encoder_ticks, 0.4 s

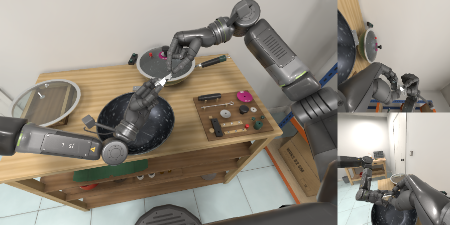R joints 61 39 -42 88 120 -76 -7, 444 -94 335, -48 54 -69, 54 80 26, 0, tips 17 41 124, 19 56 125, 6 45 63, -10 43 56, -22 41 51. L joints 78 28 -123 114 -62 -70 -101, 428 -43 294, 18 -79 59, -95 1 30, 21, tips 15 -26 124, 24 -61 125, 6 -63 125, -10 -42 57, -21 -41 52. Torso joints 386. Base. Head -10 52. Camera 67 -14 630, 60 -11 -79, -17 -98 0
2743,2497,1571,3045,3408,1179,1969,0,17,41,124,19,56,125,6,45,63,-10,43,56,-22,41,51,2937,2371,654,3344,1343,1254,895,21,15,-26,124,24,-61,125,6,-63,125,-10,-42,57,-21,-41,52,386,0,0,2048,1935,2640

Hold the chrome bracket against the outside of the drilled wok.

2743,2497,1571,3045,3408,1179,1969,7,16,32,124,16,63,125,6,43,72,-10,42,62,-21,39,56,2937,2371,654,3344,1343,1254,895,6,15,-34,122,24,-59,125,6,-58,124,-10,-43,56,-21,-41,52,386,0,0,2048,1935,2640
